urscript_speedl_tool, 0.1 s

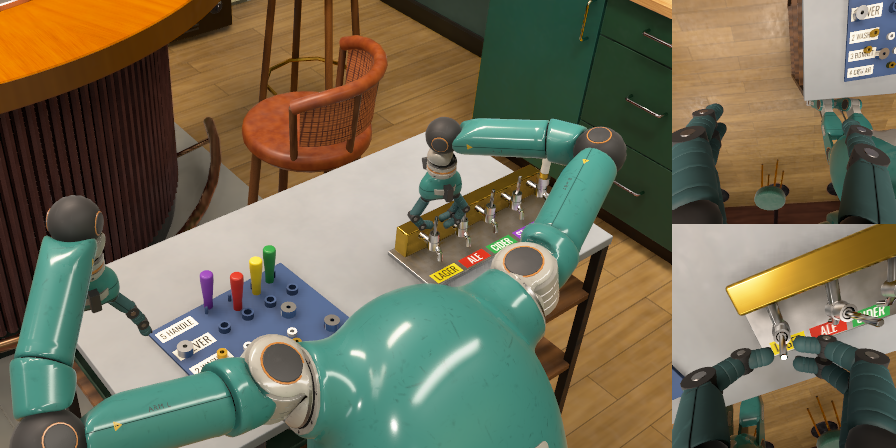R 257 1222 1548, 5 100 5, 93 -6 35, 19, tips 0 -19 130, 12 17 131, -12 17 131. L -322 1028 992, 1 100 0, 87 -1 50, 126, tips 0 75 145, 12 -74 147, -12 -74 147. Base. Camera 1335, 2 62 78, 100 -4 0

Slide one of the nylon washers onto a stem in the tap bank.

speedl(in_tool([0.001, 0.003, -0.045, 0.00, 0.00, 0.00]), a=5) # right
rq_move(217) # right
set_thumb([0.000, 0.000, 0.000]) # right
set_index([0.000, 0.000, 0.000]) # right
set_middle([0.000, 0.000, 0.000]) # right
speedl(in_tool([0.000, 0.000, 0.000, 0.00, 0.00, 0.00]), a=5) # left
rq_move(0) # left
set_thumb([0.000, 0.000, 0.000]) # left
set_index([0.000, 0.000, 0.000]) # left
set_middle([0.000, 0.000, 0.000]) # left
set_base([0.000, 0.000, 0.00])
